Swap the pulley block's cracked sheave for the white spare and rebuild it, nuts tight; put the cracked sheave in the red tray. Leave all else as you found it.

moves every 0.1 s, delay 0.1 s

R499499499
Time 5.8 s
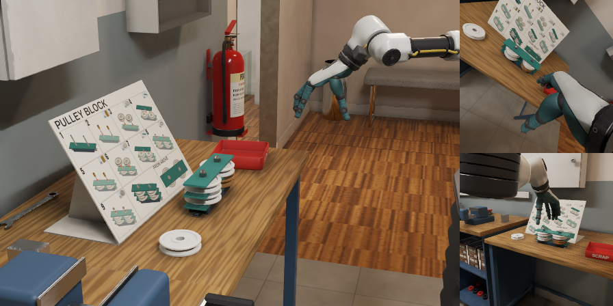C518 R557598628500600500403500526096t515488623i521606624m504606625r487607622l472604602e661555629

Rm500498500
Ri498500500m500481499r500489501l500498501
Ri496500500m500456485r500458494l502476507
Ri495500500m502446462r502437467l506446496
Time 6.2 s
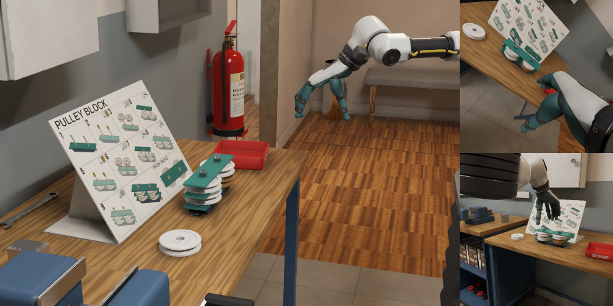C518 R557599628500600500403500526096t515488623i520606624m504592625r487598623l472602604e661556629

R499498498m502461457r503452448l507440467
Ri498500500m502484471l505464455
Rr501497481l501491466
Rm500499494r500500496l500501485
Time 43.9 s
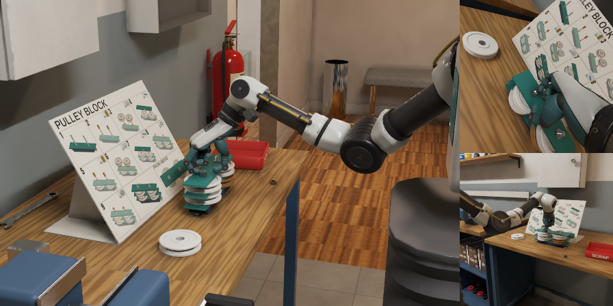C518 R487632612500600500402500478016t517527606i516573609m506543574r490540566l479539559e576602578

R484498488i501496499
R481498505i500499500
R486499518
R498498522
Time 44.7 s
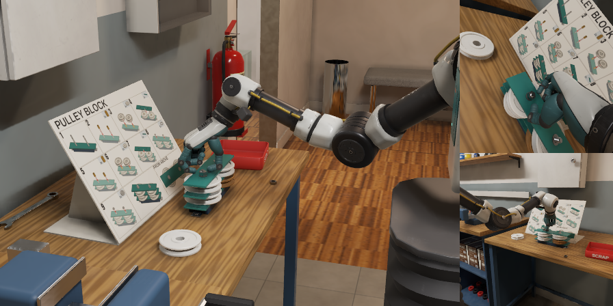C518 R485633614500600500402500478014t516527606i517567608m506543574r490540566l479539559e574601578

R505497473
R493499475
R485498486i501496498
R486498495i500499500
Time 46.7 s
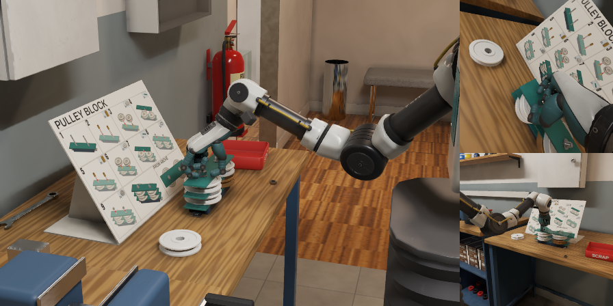C518 R483632606500600500403500478014t517526606i517567608m506543574r490540566l479539559e570601573

R498498523
R509497522t496502499
R516499511
R520499494t498501499
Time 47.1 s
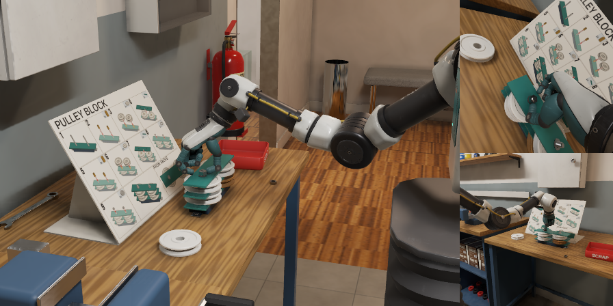C518 R483632614500600500402500478015t519525607i517567608m506543574r490540566l479539559e569598577

R515498480
R505497473
R493499475
R484498488i501496498
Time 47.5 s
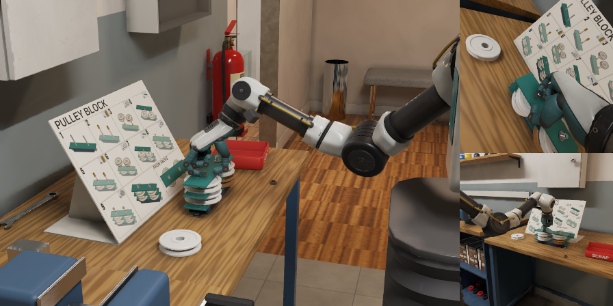C518 R487633608500600500403500478015t517526606i517569608m506543574r490540566l479539559e575604575

R481498505i500499500
R486499518
R498498523
R508497522t496502500
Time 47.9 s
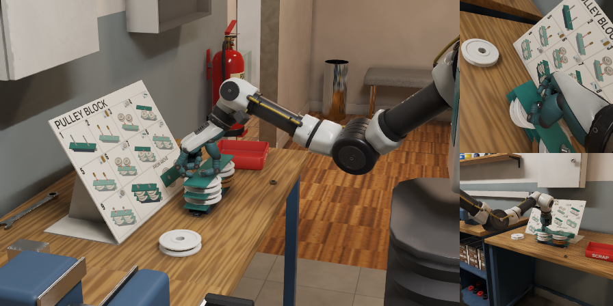C518 R481633610501600499403501478016t523524607i517567608m506543574r490540566l479539559e569598575

R516498510t495503499
R520499494t499501500
R515498480
R505497473
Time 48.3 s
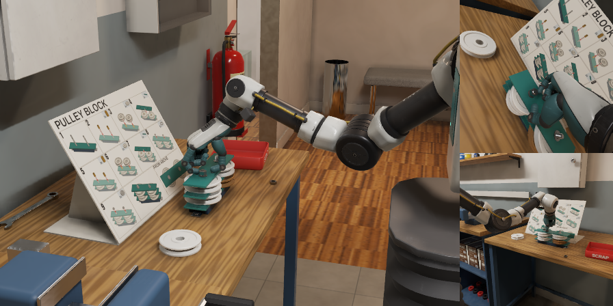C518 R486633614500600500403500478014t517527606i517567608m506543574r490540566l479539559e574601578

R493499475i501495498
R484498487i501495498
R481498505i500499499
R486499518
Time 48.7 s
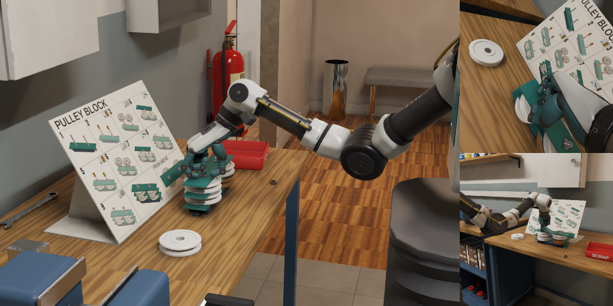C518 R483632606500600500403500478014t517527606i517567607m506543574r490540566l479539559e570602573

R498498523i500501500
R509497522
R516499511
R519499494
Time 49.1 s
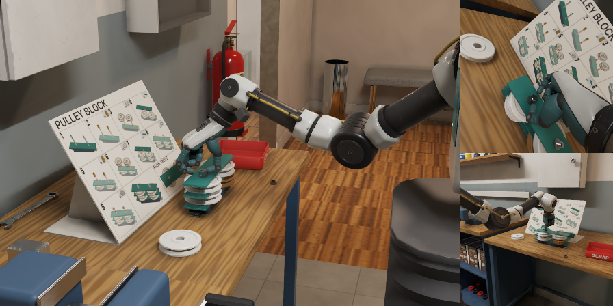C518 R484632615500600500402500478014t517526607i517567607m506543574r490540566l479539559e571599578

R514498479
R505496473
R493499475i501495499
R484498488i500496499
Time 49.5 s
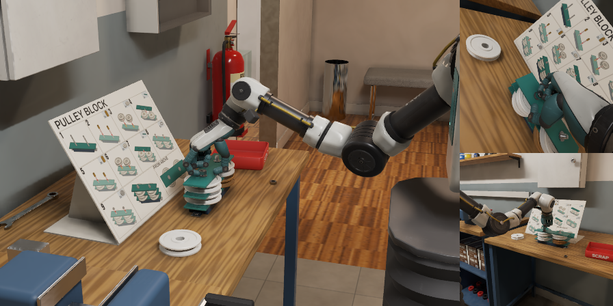C518 R487633609500600500402500478015t517527606i517570608m506543574r490540566l479539559e576604576

R481498505i500499500
R486498518
R498498523
R509498522
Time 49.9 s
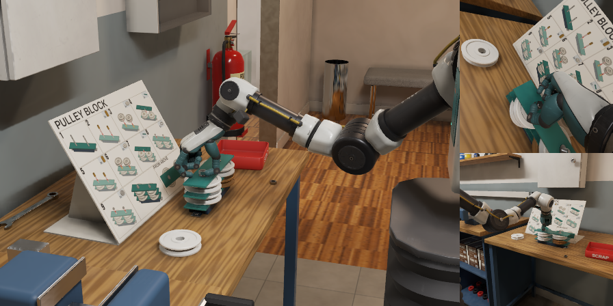C518 R481632610501600499403501478017t523524607i517567608m506543574r490540566l479539559e568598575

R516499511t494503498
R520499494
R514497480t501500500
R505497473t501500501
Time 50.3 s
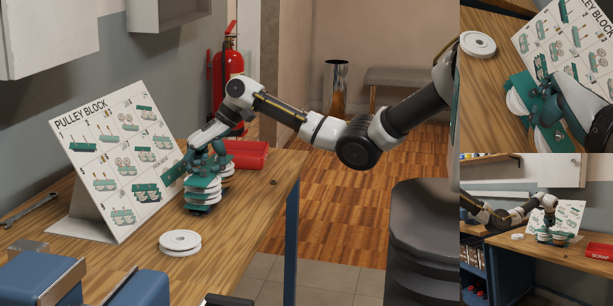C518 R486633614500600500403500478014t516526606i517568608m506543574r490540566l479539559e574601578

R493499475
R484498487i501496499
R481498505i500499500
R486499518
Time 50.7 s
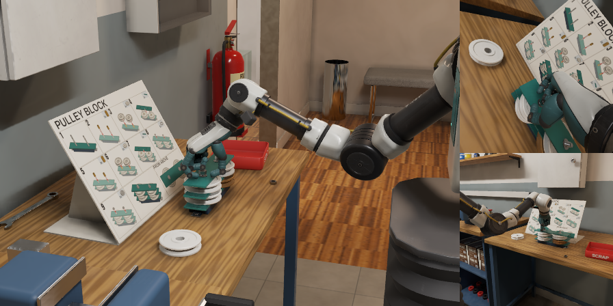C518 R484632606500600500403500478014t517526607i517567608m506543574r490540566l479539559e573603574

R498498523i500501500
R509498522t495502499
R517499512t494503498
R520499494t498501499
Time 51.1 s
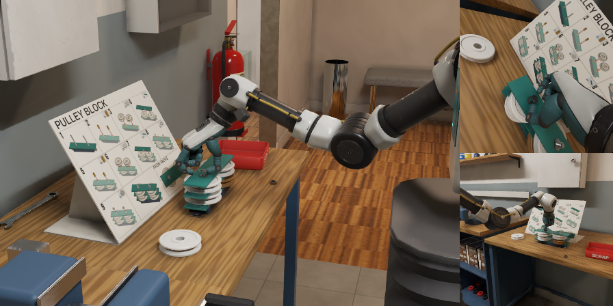C518 R483632615500600500402500478015t518526607i517568608m506543574r490540566l479539559e571599578

R514498479
R504497473
R493498476t501500500i501494498
R485497487
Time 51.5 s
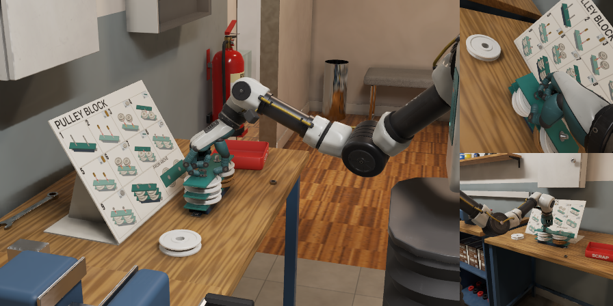C518 R487633609500600500402500478016t517526606i517570608m506543574r490540566l479539559e576604576

R486498495i500499500
hold
hold
hold
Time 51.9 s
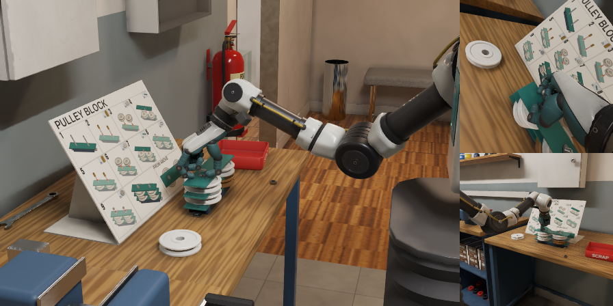C518 R483632606500600500403500478014t518526606i517567608m506543574r490540566l479539559e571603573

hold
R495498508
R492498518
R498498523
